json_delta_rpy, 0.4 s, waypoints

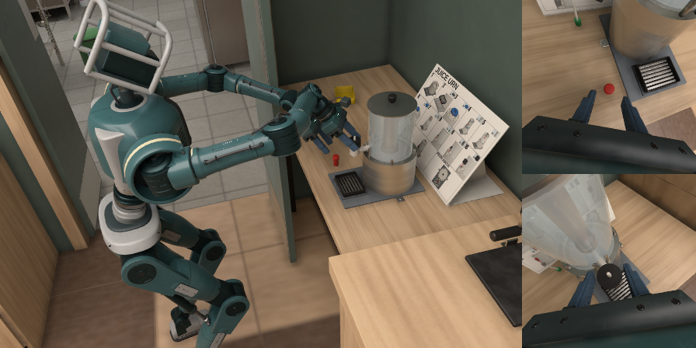R 646 -139 189, 52 -40 -75, -60 -80 0, 51. L 625 16 81, 44 -35 -83, -63 -78 -1, 45. Base. Camera 23 -1208 1080, 21 75 -63, 93 -36 -12

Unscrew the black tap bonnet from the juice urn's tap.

{"right": {"position": {"x": 0.0, "y": 1.1, "z": -0.5}, "rotation": {"roll": -0.3, "pitch": -0.1, "yaw": -32.1}}, "left": {"position": {"x": 0.2, "y": -0.3, "z": -0.2}}, "base": {"forward": 0.2, "left": -0.1, "turn_left": 0.0}}
